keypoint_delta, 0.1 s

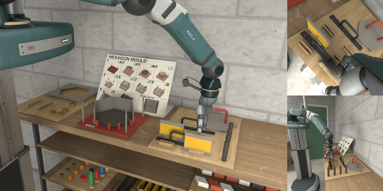R 219 439 813, -20 80 -57, 26 60 75, 22, tips 15 35 125, 23 71 98, 5 73 104. Base. Camera 553, 1 35 94, 100 -3 0

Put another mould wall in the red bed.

R501520501500501500500500500t500500500i500500500m500501500 B500500500
